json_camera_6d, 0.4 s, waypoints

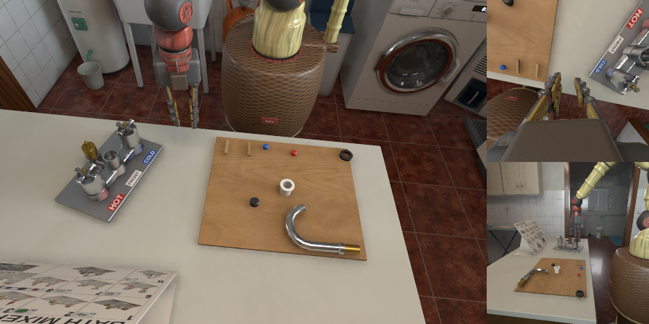R -146 -110 743, -6 59 80, -98 12 -16, 28. Camera 686, 5 -60 -80
{"arm": {"position": [-0.146, -0.110, 0.743], "rotation": [0.189, 0.798, -0.572, -0.980, 0.120, -0.157], "gripper": 0.028}}

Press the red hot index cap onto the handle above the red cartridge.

{"arm": {"position": [0.000, -0.093, 0.772], "rotation": [-0.017, 0.805, -0.593, -0.999, -0.042, -0.028], "gripper": 0.028}}
